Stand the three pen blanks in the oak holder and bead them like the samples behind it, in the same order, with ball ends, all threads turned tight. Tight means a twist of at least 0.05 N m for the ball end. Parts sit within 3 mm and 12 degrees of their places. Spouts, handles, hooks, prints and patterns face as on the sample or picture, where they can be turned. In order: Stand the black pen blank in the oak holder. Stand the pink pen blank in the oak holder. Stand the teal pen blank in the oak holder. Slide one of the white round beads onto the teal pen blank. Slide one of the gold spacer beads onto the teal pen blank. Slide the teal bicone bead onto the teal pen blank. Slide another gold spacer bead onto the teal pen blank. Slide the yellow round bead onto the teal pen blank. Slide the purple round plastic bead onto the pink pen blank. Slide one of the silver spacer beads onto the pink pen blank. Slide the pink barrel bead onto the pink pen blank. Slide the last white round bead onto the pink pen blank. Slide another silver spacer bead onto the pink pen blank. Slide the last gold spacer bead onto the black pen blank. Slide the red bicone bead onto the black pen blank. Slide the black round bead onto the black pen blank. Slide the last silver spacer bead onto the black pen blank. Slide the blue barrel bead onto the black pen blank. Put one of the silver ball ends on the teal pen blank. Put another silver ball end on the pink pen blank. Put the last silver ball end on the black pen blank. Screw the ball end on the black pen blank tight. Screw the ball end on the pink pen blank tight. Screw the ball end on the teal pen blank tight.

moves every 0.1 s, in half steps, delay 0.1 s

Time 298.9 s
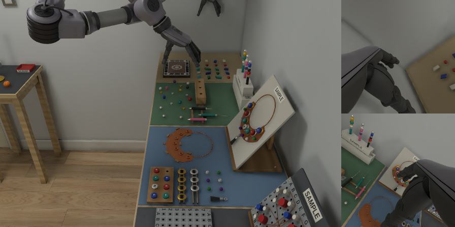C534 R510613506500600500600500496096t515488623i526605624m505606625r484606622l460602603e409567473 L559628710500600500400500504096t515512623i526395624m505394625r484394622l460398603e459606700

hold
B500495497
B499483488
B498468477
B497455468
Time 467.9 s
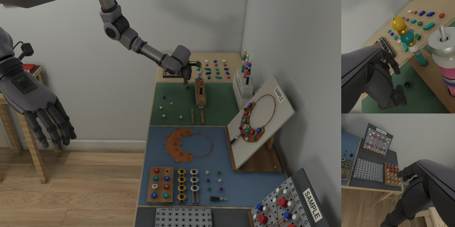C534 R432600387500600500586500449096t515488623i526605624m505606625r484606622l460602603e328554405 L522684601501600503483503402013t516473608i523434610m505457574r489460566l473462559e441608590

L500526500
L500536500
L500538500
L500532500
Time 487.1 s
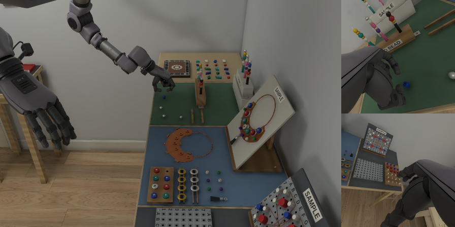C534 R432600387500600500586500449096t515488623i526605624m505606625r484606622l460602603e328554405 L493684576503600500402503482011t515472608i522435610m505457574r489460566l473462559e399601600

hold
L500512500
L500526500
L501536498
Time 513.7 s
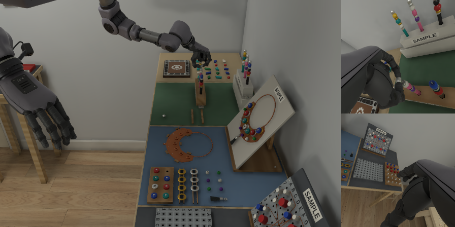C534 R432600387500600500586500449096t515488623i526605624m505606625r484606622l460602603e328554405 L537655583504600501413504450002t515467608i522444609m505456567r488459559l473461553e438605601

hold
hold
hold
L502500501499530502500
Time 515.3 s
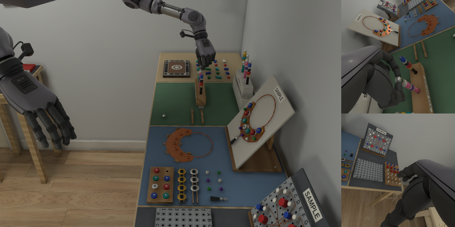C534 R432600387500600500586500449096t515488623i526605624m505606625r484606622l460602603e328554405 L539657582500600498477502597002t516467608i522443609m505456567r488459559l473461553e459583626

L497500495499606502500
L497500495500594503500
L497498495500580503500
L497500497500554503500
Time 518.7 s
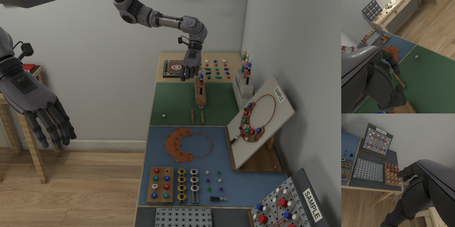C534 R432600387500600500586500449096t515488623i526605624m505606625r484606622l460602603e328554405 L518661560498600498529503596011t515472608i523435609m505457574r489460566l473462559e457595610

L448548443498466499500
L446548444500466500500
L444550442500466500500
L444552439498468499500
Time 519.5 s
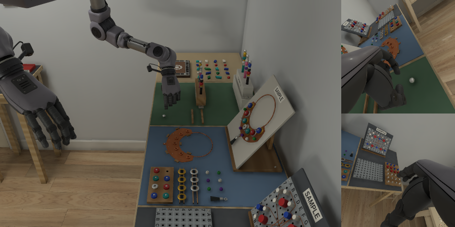C534 R432600387500600500586500449096t515488623i526605624m505606625r484606622l460602603e328554405 L496682536499600496484504599011t515472608i523435609m505457574r489460566l473462559e426609592

L489508491
L497502497
hold
hold
hold
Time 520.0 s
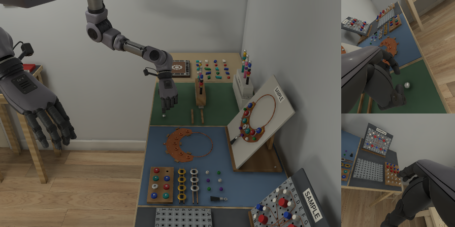C534 R432600387500600500586500449096t515488623i526605624m505606625r484606622l460602603e328554405 L494684534499600496482504598011t515472608i523435609m505457574r489460566l473462559e422609588

hold
L500512500
L500526500
L500536500
L501538498501500498500
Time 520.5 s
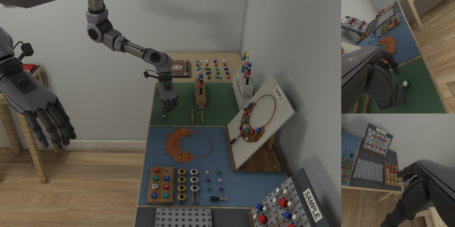C534 R432600387500600500586500449096t515488623i526605624m505606625r484606622l460602603e328554405 L494686534499600496483504598011t515472608i523435609m505457574r489460566l473462559e423610588

L500532500
L500522500
hold
L500502500
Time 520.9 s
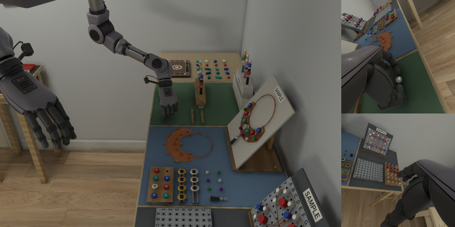C534 R432600387500600500586500449096t515488623i526605624m505606625r484606622l460602603e328554405 L494694534500600497483503598011t515472608i523435609m505457574r489460566l473462559e425610585

hold
hold
Lt500498500i500501500
Lt500495500i500505500
hold
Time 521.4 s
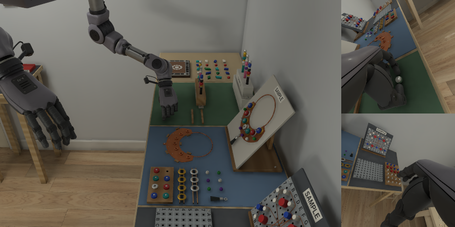C534 R432600387500600500586500449096t515488623i526605624m505606625r484606622l460602603e328554405 L494694534500600497483503598010t515471608i522436609m505457574r489460566l473462559e425610585

Li500505500
Lt500498500i500505500
Li500505500
Lt500502500i500501500
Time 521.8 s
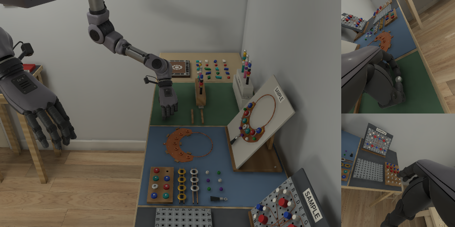C534 R432600387500600500586500449096t515488623i526605624m505606625r484606622l460602603e328554405 L494694534500600497483503598003t515467608i522442610m505457574r489460566l473462559e425610585

Lt501499499i500501499m500500499r500500499l500500499
L500498500i500501498m500500497r500500497l500500497
L500484500t501495499i500503499
L502468501500496500500t500496499i500503499m500500497r500500497
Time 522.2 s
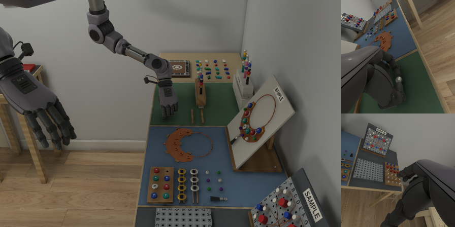C534 R432600387500600500586500449096t515488623i526605624m505606625r484606622l460602603e328554405 L494693534500600497483503598003t516468608i522443609m505457573r489460565l473462558e425610585

L508446506500482500500m500500497r500500497l500500498
L514430512500466500500i500504499m500500497
L524428521500452500500m500500497r500499498l500499498
L535436527500444500500
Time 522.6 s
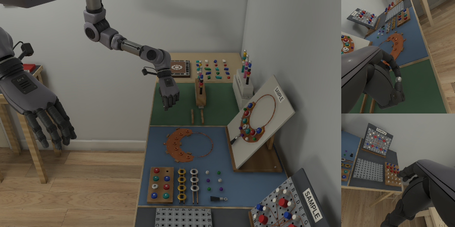C534 R432600387500600500586500449096t515488623i526605624m505606625r484606622l460602603e328554405 L496680536501600497465503594002t515467608i522443610m505456568r489460561l473462555e419609589

L541444532500440500500
L541454532500438500500
L543462533500438500500
L541466532500440500500
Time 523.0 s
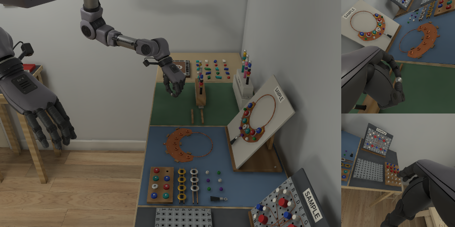C534 R432600387500600500586500449096t515488623i526605624m505606625r484606622l460602603e328554405 L505669543501600497428503569002t515467608i522444610m505456567r488459560l473461554e415608593

L541470535501440498500
L544472535501438498500
L544474535501438498500
L546476536501440498500
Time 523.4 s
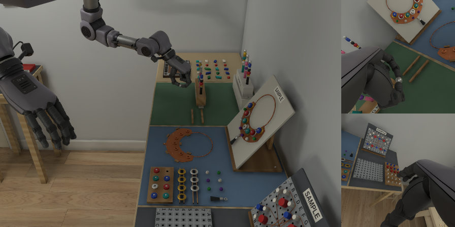C534 R432600387500600500586500449096t515488623i526605624m505606625r484606622l460602603e328554405 L514662550503600498405503531002t515467608i522444610m505456567r488459560l473461554e415608591

L547478537503438500500
L550478540502438501500
L555478541502440501500
L556478542503444500500
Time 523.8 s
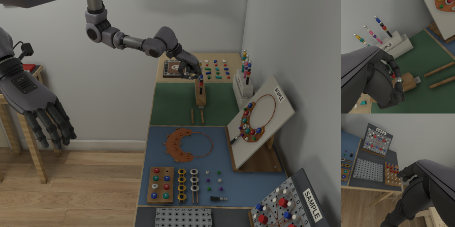C534 R432600387500600500586500449096t515488623i526605624m505606625r484606622l460602603e328554405 L524657558503600499401503486002t515467608i522444610m505456567r488459560l473461554e422609588

L553480540503450500500
L544486535502462501500
L533490526502474501500
L520494514503486500500
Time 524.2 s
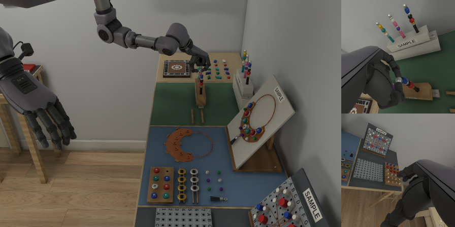C534 R432600387500600500586500449096t515488623i526605624m505606625r484606622l460602603e328554405 L535653566503600500411503454002t515467608i522444610m505456567r488459560l473461554e434610586

L508498506501494498500
L503500503500498500500
hold
hold
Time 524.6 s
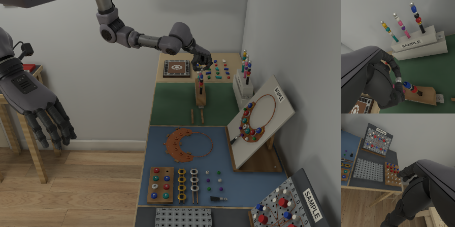C534 R432600387500600500586500449096t515488623i526605624m505606625r484606622l460602603e328554405 L537652568503600501414503450002t515467608i522444610m505456567r488459560l473461554e437609586

hold
L498508499
L500514497
L500514497
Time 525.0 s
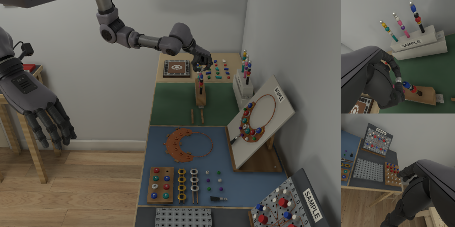C534 R432600387500600500586500449096t515488623i526605624m505606625r484606622l460602603e328554405 L537653568503600501414503450002t515467608i522444610m505456567r488459560l473461554e438609585

L500512500
L499512502
L500512500
hold
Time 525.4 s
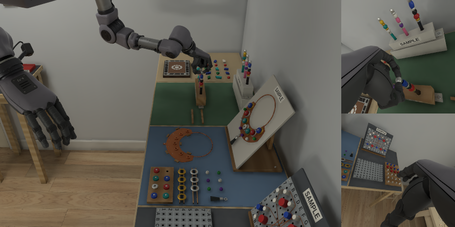C534 R432600387500600500586500449096t515488623i526605624m505606625r484606622l460602603e328554405 L537656568503600501414503450002t515467608i522444610m505456567r488459560l473461554e437609585

L500502500
hold
hold
L502500501500530500500
L502500501500560500500
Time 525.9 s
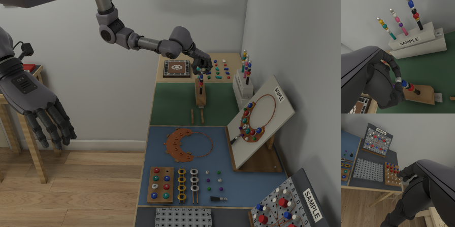C534 R432600387500600500586500449096t515488623i526605624m505606625r484606622l460602603e328554405 L537657567503600501414503450002t515467608i522444610m505456567r488459560l473461554e437610584

L503502503500582500500
L504502498500594500500
L503500500498600499500
L501500498497600500500
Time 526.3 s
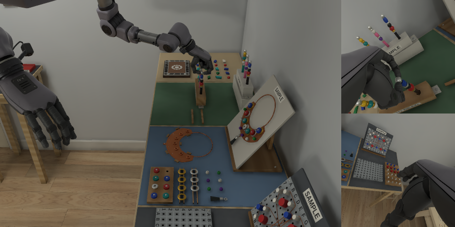C534 R432600387500600500586500449096t515488623i526605624m505606625r484606622l460602603e328554405 L537657567503600500400503495002t515467608i522444610m505456567r488459560l473461554e436605600

L503500497499600502500
L503500497499598502500
L501500496497598500500
L500500497497598500500
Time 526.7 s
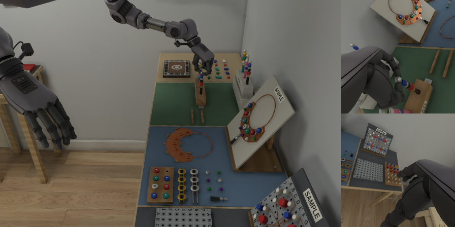C534 R432600387500600500586500449096t515488623i526605624m505606625r484606622l460602603e328554405 L538657567501600498429502570002t515467608i522444610m505456567r488459560l473461554e447595616

L498500496499598502500
L500500494499600502500
L500498494499602502500
L498500496499598502500
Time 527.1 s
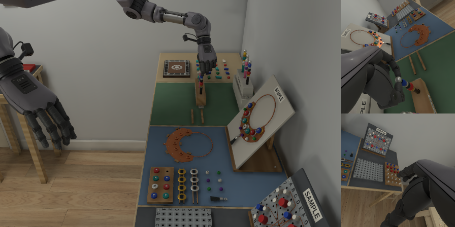C534 R432600387500600500586500449096t515488623i526605624m505606625r484606622l460602603e328554405 L538657566500600498495502600002t515467608i522444610m505456567r488459560l473461554e464591611

L497500495499590502500
L497498495499574502500
L497500497500544503500t501497500i500504498m500499499r500499499l500499499
hold
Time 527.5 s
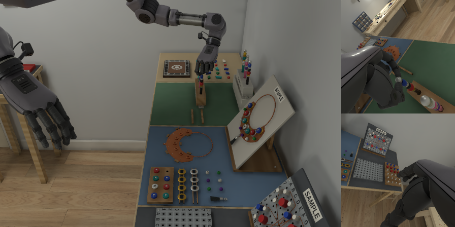C534 R432600387500600500586500449096t515488623i526605624m505606625r484606622l460602603e328554405 L537657565498600497556504583002t515467608i522444610m505456567r488459560l473461554e478591593

hold
hold
Lt501498499i500503498
L500500500t500499500i500501500
Lt500501500i500499500
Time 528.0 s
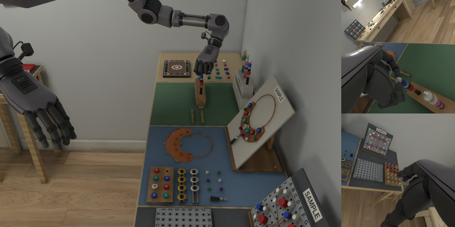C534 R432600387500600500586500449096t515488623i526605624m505606625r484606622l460602603e328554405 L537657565497600497561504579003t515467609i522444610m505456566r488458559l472461553e480590590

hold
Lt500501500i500499500
Lt500501500i500499500
Lt500503500i500497500
Lt500505500i501493500m500501502r500501502l500501502
Lt500504500m500501505r500501504l500501504
Lt500501500m500500506r500501505l500501504
Lt500499500m500500505r500501504l500501504
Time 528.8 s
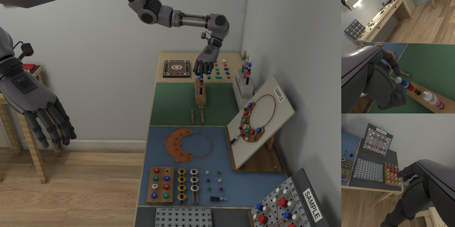C534 R432600387500600500586500449096t515488623i526605624m505606625r484606622l460602603e328554405 L537657565497600498561504579011t515473609i522436610m505456568r488459561l473461555e480590590

Lm500500503r500501503
L500498500m500500502
Ll500500501
L500498500501498498500r500500501
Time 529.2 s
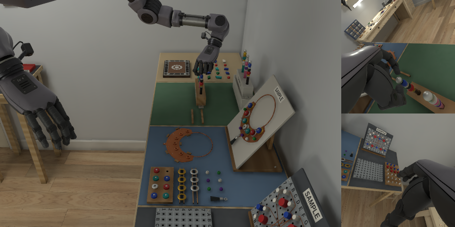C534 R432600387500600500586500449096t515488623i526605624m505606625r484606622l460602603e328554405 L537657565497600497561504579011t515472609i522435610m505456573r489460565l473462559e480590590

L500490500501486498500
L502478501500472500500
L502468504500462500500
L500462503500456500500
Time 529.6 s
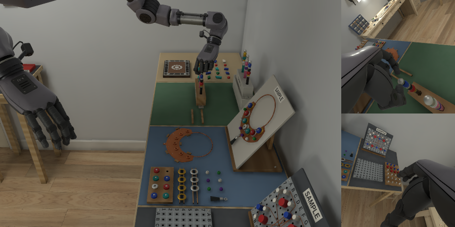C534 R432600387500600500586500449096t515488623i526605624m505606625r484606622l460602603e328554405 L537654565498600498553503585011t515472609i523435610m505456574r489460566l473462560e477591595

L499466502498458499500
L499474502497464500500
L500486500497480500500
hold
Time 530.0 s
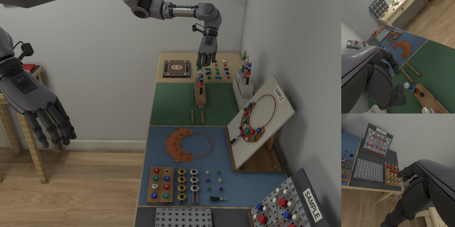C534 R432600387500600501586500449096t515488623i526605624m505606625r484606622l460602603e328554405 L537647566498600497525503597011t515472609i523435610m505456574r489460566l473462560e470589609

L500500500500500500500
hold
hold
Lt500502503i500496505m500500504
Lt500513512i501483514m500495523
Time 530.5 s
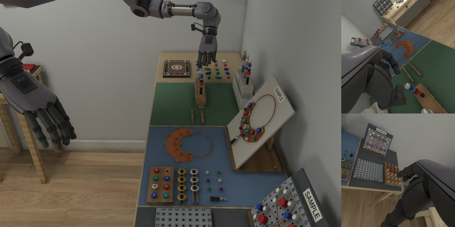C534 R432600387500600500586500449096t515488623i526605624m505606625r484606622l460602603e328554405 L537646566499600497522503597011t515472609i522435610m505456574r489460566l473462560e470588610

Lt500527516i503469515m500472544
Lt500532511i503469508m500449544
Lt500527503i502477500m500445527
Lt500515498m500462507
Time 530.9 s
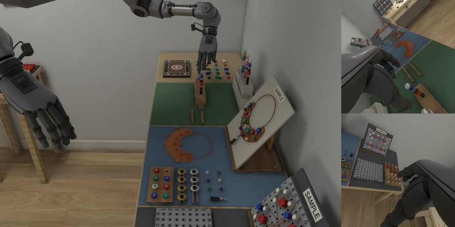C534 R432600387500600500586500449096t515488623i526605624m505606625r484606622l460602603e328554405 L537646566499600497522503597063t515497625i525405626m505432618r489460566l473462560e470588610

Lm500483500
hold
L500500500500494500500t500496501i500502501m500502500
L500500500504470498500t500492501i499505501m500507500
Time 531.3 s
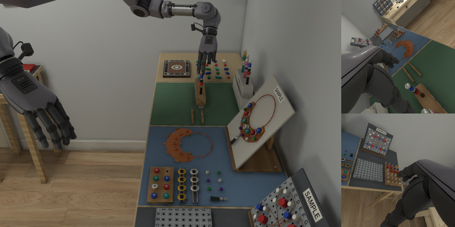C534 R432600387500600500586500449096t515488623i526605624m505606625r484606622l460602603e328554405 L537646566499600497522503598096t515511623i526394624m505394625r489460566l473462560e470588610

L500500500507442498500t500489501i499508501m500510500
L497502497506418500500t500489500i499510500m500511500
L497500497501404498500t500489500i499510500m500511500
L497500497498398499500t500489500i499510500m500511500
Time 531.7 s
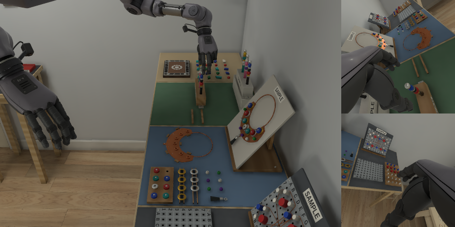C534 R432600387500600500586500449096t515488623i526605624m505606625r484606622l460602603e328554405 L537646566499600501474499597078t515499624i525405625m505406625r489460566l473462560e462588618

L498500499498396499500t500489500i499510500m500511500
L498500496500396497500t500489500i499510500m500511500
L500500497500398497500t500489500i499511500m500511500
L500500497501396498500t500490500i499511500m500511500
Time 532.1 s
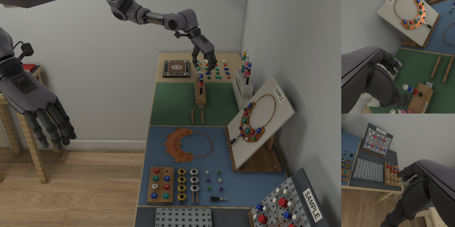C534 R432600387500600500586500449096t515488623i526605624m505606625r484606622l460602603e328554405 L537646565499600500414499552051t515485624i524418625m505420625r489460566l473462560e447594618

L500500500501396498500t500491500i499511500m500511500
L500500500501396498500t500491500i499511500m500507500
L500500500503398500500t500498500i499505500m500505500
L501502498503396500500t500497500i500505500m500504500
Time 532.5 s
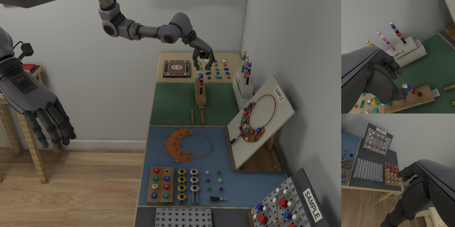C534 R432600387500600500586500449096t515488623i526605624m505606625r484606622l460602603e328554405 L537646566500600499403500478028t515474624i522431626m505432625r489460566l473462560e439606597

L501502498502396501500t500499500i500502500m500501500
L500500500502394501500t500495499i500504499m500502499r500500498l500500498
L500500500502396501500t500498500i500501500m500501500r500499500l500501500
L500500500502396501500t500498500i500502500r500499500l500501500
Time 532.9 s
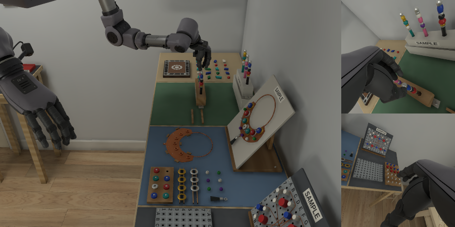C534 R432600387500600500586500449096t515488623i526605624m505606625r484606622l460602603e328554405 L537646566500600499446499416022t515472624i522435625m505435625r489460565l473462559e445609575

L502498501503398503500t500496499i500502499m500502499r500500498l500500499
L499498502503410503500t500500501i500499500m500500501r500501500l500499500
L499500502502434501500t500501500i500499500m500499500
L500500500502468501500m500499501
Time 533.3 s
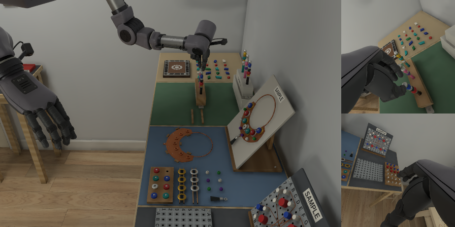C534 R432600387500600500586500449096t515488623i526605624m505606625r484606622l460602603e328554405 L537646566501600500513500401019t515470624i522436625m505436625r489460565l473462559e461604564

L500500500t500501500l500500501
hold
hold
L500508500499500502500
